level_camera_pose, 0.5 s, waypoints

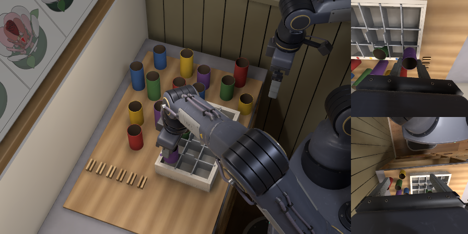R 257 922 776, -1 100 0, -35 0 -94, 110. L -28 1062 651, -14 99 7, -44 0 -90, 39. Base. Camera 1183, -1 82 58, 100 1 0
R564730444499600500465500406110 L493766413486599507456500410039 B500500500

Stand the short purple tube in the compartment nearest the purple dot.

L493768413486599507456500410034
